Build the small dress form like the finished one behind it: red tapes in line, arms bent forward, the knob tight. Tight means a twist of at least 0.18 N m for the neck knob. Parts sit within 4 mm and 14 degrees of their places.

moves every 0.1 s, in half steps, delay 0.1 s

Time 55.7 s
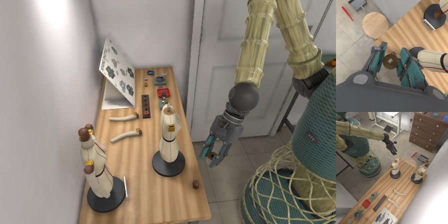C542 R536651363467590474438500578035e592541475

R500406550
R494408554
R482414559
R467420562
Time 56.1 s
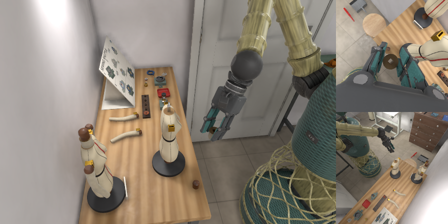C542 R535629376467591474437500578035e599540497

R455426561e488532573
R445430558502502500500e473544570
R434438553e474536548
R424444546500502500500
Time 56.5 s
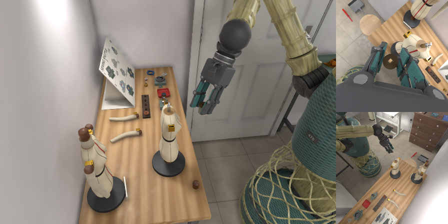C542 R525615387467591474438500578035e597545509

R415452538500504500500
R411468533
R430494529500504502500
R458516525500506502500
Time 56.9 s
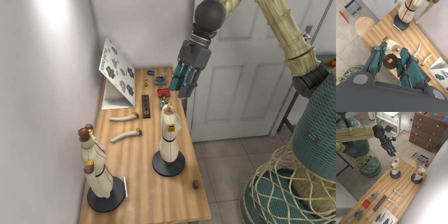C542 R507606395467591474439501579035e592550512

R483514515
R496504504
hold
hold
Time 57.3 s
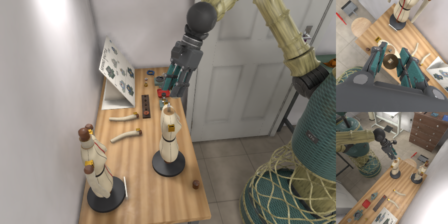C542 R503608398466591475441500581035e591552513

hold
hold
R502498498
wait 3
R498500496
R485500485
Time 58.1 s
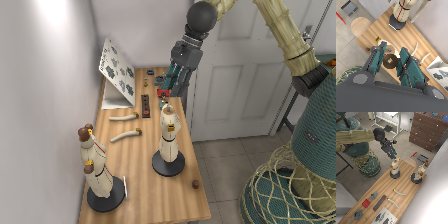C542 R504608398466591475441500581035e591552512

R470504474500498500500
R472512476
R483518487498498502500
R496518496
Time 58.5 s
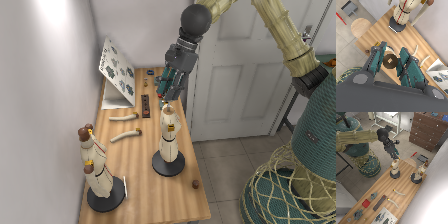C542 R499610393467591475440500580035e587552508

R500520500
R500524498
R500528498
R502532500
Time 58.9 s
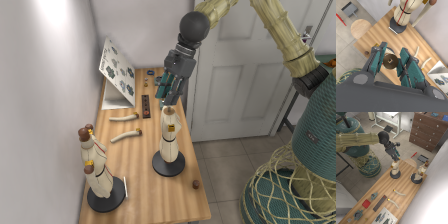C542 R498614393466590473440501580035e586553508

R502534500
R502532498
R502526498
R502512500
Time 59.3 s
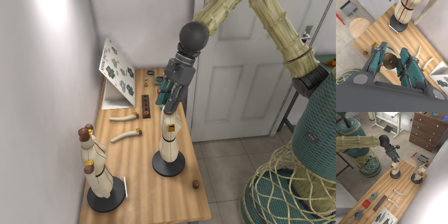C542 R498621393466590474440500580035e585554508

hold
hold
R500500500500500500500
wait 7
R500500498500500500525
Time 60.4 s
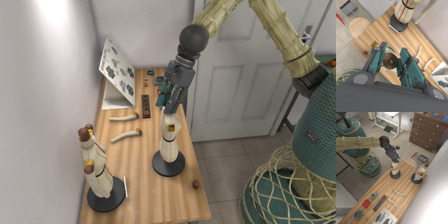C542 R498622393466590473440500580035e585555508

hold
R502502500
R502502500
hold
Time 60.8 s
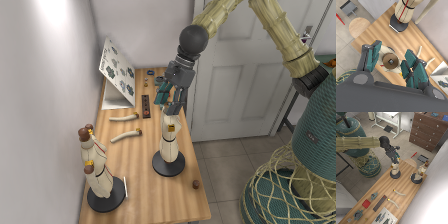C542 R498623393466590473440500580060e585555508

hold
R500498498
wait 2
R502496502
R514474507502502498500
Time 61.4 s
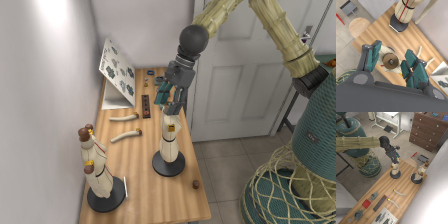C542 R498622393466590473440500580060e585555508

R527454514504504498500
R549454516510512501500
R565474515518520499497
R576500504522524496500
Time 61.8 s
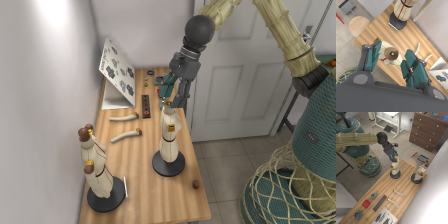C542 R504615396465591478443498582060e590550509

R577524492523524492500
R570550475517520483500
R563566461508516479500e482494444
R550578452504510476500e461512453
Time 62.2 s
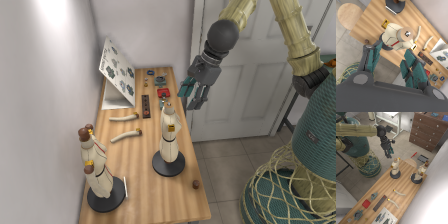C542 R520619395468595497457488589057e599540498

R538584451500504476500e453522456
R530588452500500478497e449528456
R522590453499498482500
R511592457499496486500
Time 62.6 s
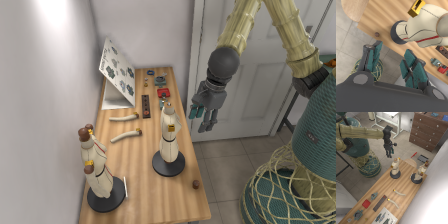C542 R528637385484599500459494591055e590544488

R505594460499494488500
R503596462501492490500
R499596464501492492500
R497596466500494494500
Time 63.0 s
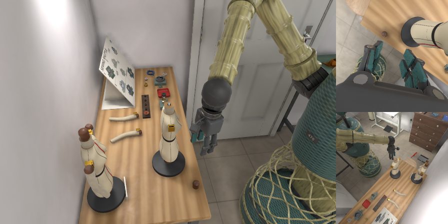C542 R530657376494600500455497589054e579552478

R494596469500494494500
R492594471500494496500
R490592473500496496500
R494576477500498496500
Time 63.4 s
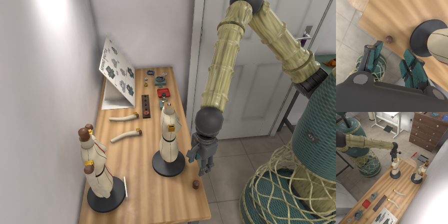C542 R529678369498600501451499587054e568561467

R495554484498498498500e471536480
R497526492498498500500
R500508498
hold
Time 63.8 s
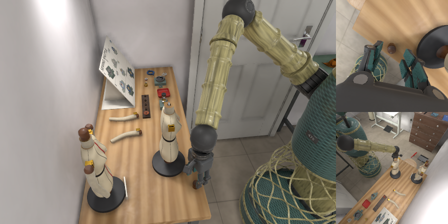C542 R528691366501600500450500586054e562569462

hold
R500518500
R502536498
R502544496500500502500
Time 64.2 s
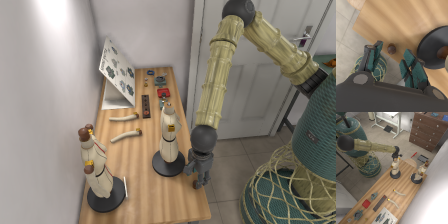C542 R528692366500600500450500586054e562569461

R502542498
R502534500
R500528502
R500516500
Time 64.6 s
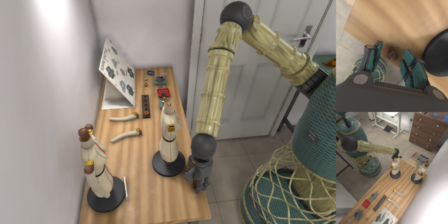C542 R528701365500600500450500586054e560572458

hold
hold
R500498500500500500461
hold
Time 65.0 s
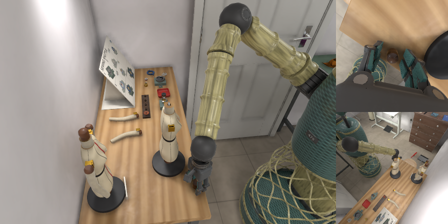C542 R528703365500600500450500586054e560573457

hold
hold
hold
hold
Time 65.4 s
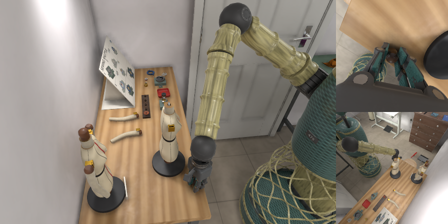C542 R528703366500600500450500586026e560573457

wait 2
R500468500
R500434504
R501406510500502500500
R499396516500506500500
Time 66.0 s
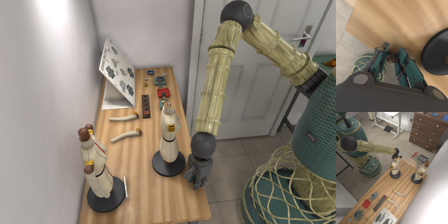C542 R528694366499600500450500587026e563567462

R499394518502506500500
R498394520502506500500e535460543
R498394522502508500500e535464543
R496394522502508500500
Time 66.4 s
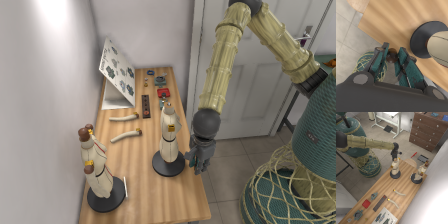C542 R528674370499600500453499588026e569560468

R496392522502506500500
R496392522502506500500
R494396526500508500500
R490398529500508498500
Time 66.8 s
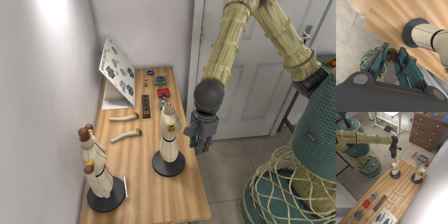C542 R527650374498600501458498591026e577552476

R486398531500508498500
R481398533500508500500
R473402536502512502500
R465408539502514502500
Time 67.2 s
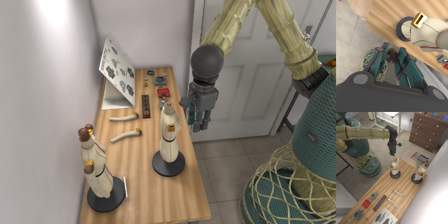C542 R523626382499600501464499593026e586546484

R455416543502520502500e513492513
R449426542500526502500
R445448536498532500500
R450472528498534498500
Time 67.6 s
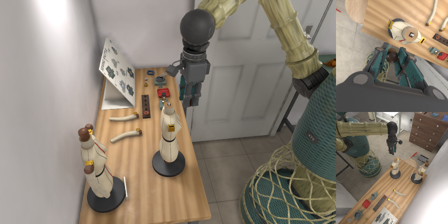C542 R515610390498600501477499597026e588545486

R461500517500528498500
R473518510500520498500
R488516503
hold
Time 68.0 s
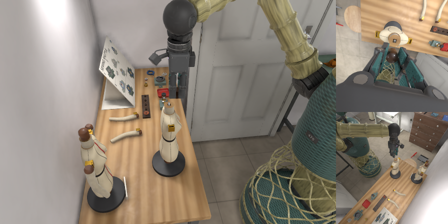C542 R506608394500600500498500600026e586546484

hold
R502498500
R498500500
R488506499
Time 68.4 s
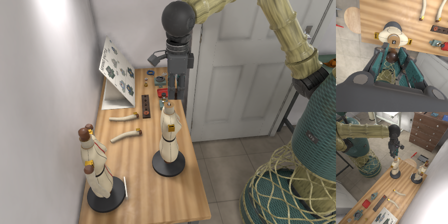C542 R505609394500600500499500600026e586546484

R478510498
R476516498
R480518498
R490518499
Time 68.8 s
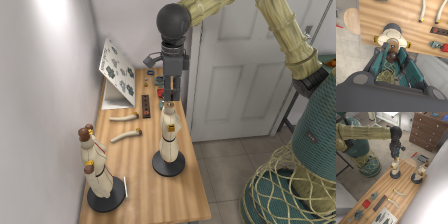C542 R501611394500600500499500600026e583548483

R498514500
R500508500
hold
hold
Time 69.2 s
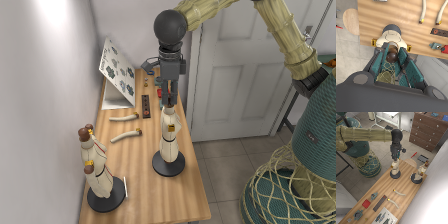C542 R500614394500600500499500600026e582549482

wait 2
R502500500
R502502498
R500504498
R500504500
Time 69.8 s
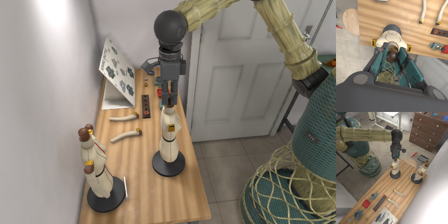C542 R500614394500600500499500600026e582549483

R500504500
R500504500
hold
R502502498
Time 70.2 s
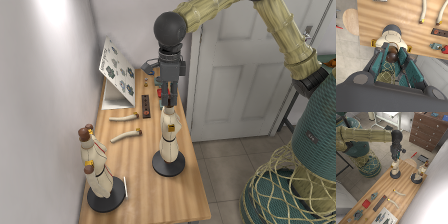C542 R500615394500600500499500600026e582549483

R502502500
R502504500
R500504498
R500504498
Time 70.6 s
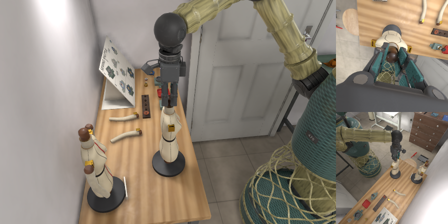C542 R500616394500600500499500600026e582549483

R502504498
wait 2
R502504500500526500500
R502504498500552500500
R502504498500578500500
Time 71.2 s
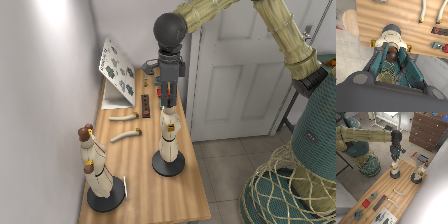C542 R500616394500600500506500600026e583549482

R502502498500596502500
R502502498500604502500
R502502498500608500500
R502502498500608500500
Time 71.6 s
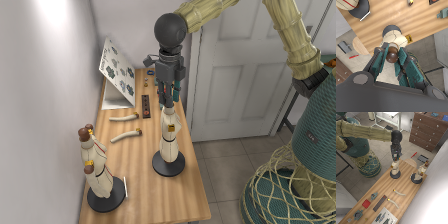C542 R500616394499600500565500576026e589542474

R502502498500608500500
R502502498500608500500
R504500498502608502500
R504500498502608500500
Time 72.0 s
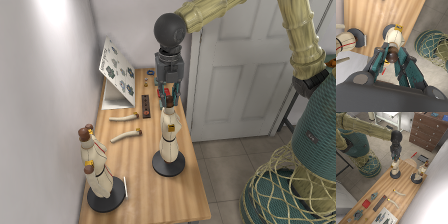C542 R500616394500600500600500506026e597537462

R504500498500606500500
R504500498500608500500
R504500498500608500500
R504500498502608500500
